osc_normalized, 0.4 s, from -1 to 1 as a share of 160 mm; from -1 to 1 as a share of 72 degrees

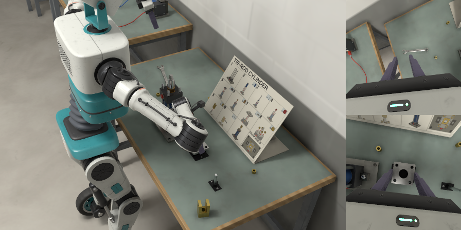R 371 -250 45, 31 0 -95, 1 -100 0, 75. L 465 368 309, 33 10 -94, -17 -97 -17, 42. Base. Camera -292 -1310 1278, 35 68 -65, 89 -45 1

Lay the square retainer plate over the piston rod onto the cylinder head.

[0.215, 0.150, 0.406, -0.017, 0.028, 0.157, -0.02, 0.000, 0.000, 0.000, 0.000, 0.000, 0.000, 0.35, 0.000, 0.000, 0.000]
